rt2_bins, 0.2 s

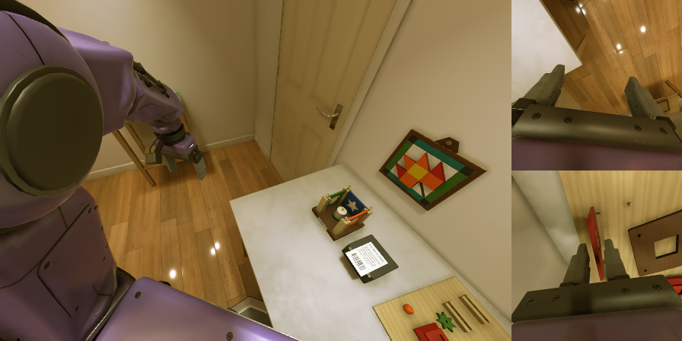R 171 -755 105, 0 0 -100, -53 85 0, 26. L 401 330 329, 0 0 -100, 0 100 0, 94. Base. Camera 126 23 714, 64 20 -74, 30 -95 0

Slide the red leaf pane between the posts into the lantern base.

0 128 128 128 128 128 128 255 128 128 128 128 128 128 0 128 128 128
